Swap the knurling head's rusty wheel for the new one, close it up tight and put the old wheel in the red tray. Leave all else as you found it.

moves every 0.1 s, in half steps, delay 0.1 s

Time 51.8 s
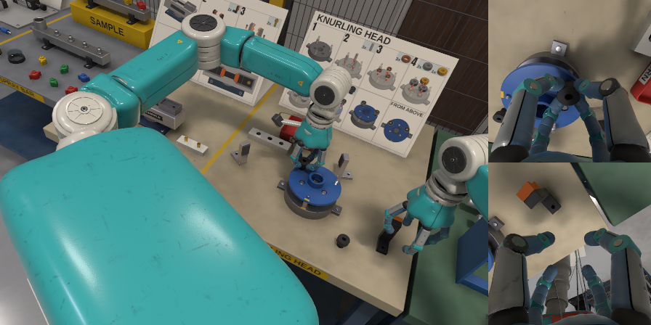C546 R595638341500600499468499405050t500468623i532500623m500531623r468500623e608592270 L554650395500600500439500579020t500516623i518500623m500482623r484500622e488595427

hold
L499496497500500500500
hold
Lt500488494i481500491m501518491r517500491
L500496496500502500500t500501500i499500500m500501500r501500500
L500496496500528500500t500502500i501500500m500499500r499500500
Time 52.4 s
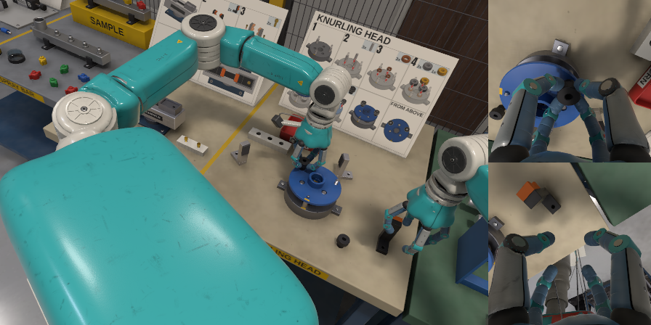C546 R595638341500600499468500405050t500468623i532500623m500531623r468500623e608592270 L554649395500600500439500579022t500517623i518500623m500482623r483500623e488595426

L500496496501574498500t500502500i502500500m500497500r498500500
L499498497501606498500t500502499i503500499m500496499r497500499
L498498499502616501500t500504499i505500499m500495500r495500499
L498498499502618501500t500505499r495500499
